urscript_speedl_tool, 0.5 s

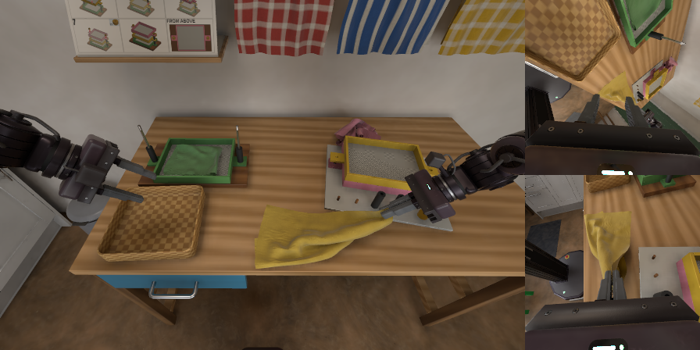R 306 479 320, -70 71 0, 7 8 99, 2. L -249 367 309, 64 74 20, 50 -60 63, 45. Base. Head 0 47. Camera 595, 0 73 68, 100 0 0

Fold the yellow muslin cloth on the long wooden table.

speedl(in_tool([-0.009, 0.003, -0.003, 0.00, 0.00, 0.00]), a=5) # right
rq_move(255) # right
speedl(in_tool([0.000, 0.000, 0.000, 0.00, 0.00, 0.00]), a=5) # left
rq_move(150) # left
set_base([0.000, 0.000, 0.000])
set_head([0.00, 0.00])
